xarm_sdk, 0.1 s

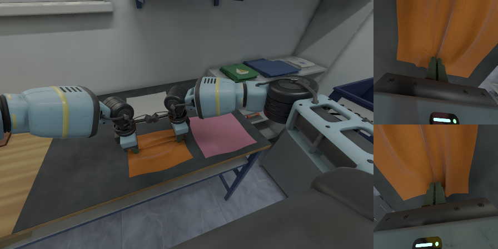R 556 -108 14, -1 1 -100, 100 3 -1, 2. L 555 76 13, 0 1 -100, -100 -3 0, 2. Base. Head -18 45. Camera 186 -25 484, 67 -22 -71, -31 -95 0
right.set_servo_cartesian([555.7, -108.4, 13.9, -179.6, -0.7, 91.6])
right.set_gripper_position(18)
left.set_servo_cartesian([555.2, 76.0, 13.5, -179.9, 0.4, -88.1])
left.set_gripper_position(17)
base.move(0.0, 0.0, 0.0)
head.move(-18.0, 45.1)

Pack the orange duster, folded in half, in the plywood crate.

right.set_servo_cartesian([556.3, -109.5, 13.8, -179.4, -0.2, 91.1])
right.set_gripper_position(13)
left.set_servo_cartesian([555.6, 76.8, 12.5, -180.2, 1.1, -88.6])
left.set_gripper_position(14)
base.move(-0.1, 0.1, 0.0)
